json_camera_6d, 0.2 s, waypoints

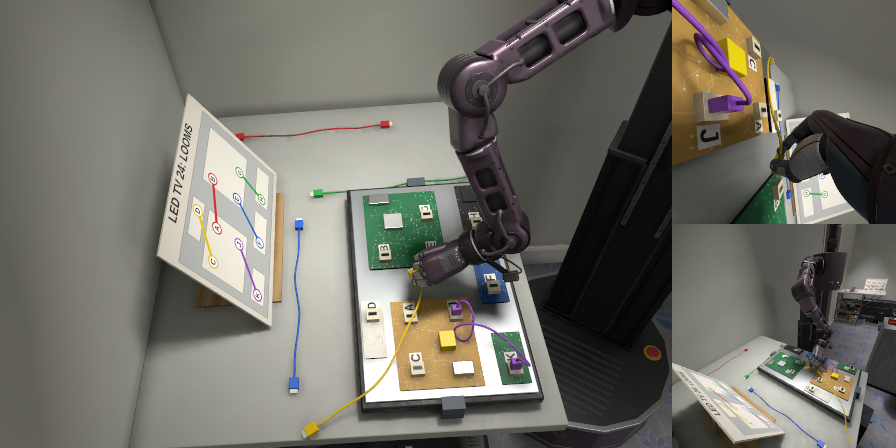R 162 101 1124, -36 23 90, -81 40 -42, 2, tips 13 29 104, 13 50 105, 6 37 54, -8 35 48, -18 35 44. Base. Camera 1040, -6 -62 -78
{"arm": {"position": [0.162, 0.101, 1.124], "rotation": [0.456, 0.889, -0.043, -0.814, 0.397, -0.424], "gripper": 0.002, "thumb": [0.013, 0.029, 0.104], "index": [0.013, 0.050, 0.105], "middle": [0.006, 0.037, 0.054], "ring": [-0.008, 0.035, 0.048], "little": [-0.018, 0.035, 0.044]}, "base": [0.000, 0.000, 0.000]}

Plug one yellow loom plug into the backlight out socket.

{"arm": {"position": [0.161, 0.088, 1.110], "rotation": [0.457, 0.872, -0.172, -0.857, 0.380, -0.349], "gripper": 0.000, "thumb": [0.013, 0.036, 0.102], "index": [0.015, 0.042, 0.102], "middle": [0.006, 0.037, 0.054], "ring": [-0.008, 0.035, 0.048], "little": [-0.018, 0.034, 0.044]}, "base": [0.000, 0.000, 0.000]}
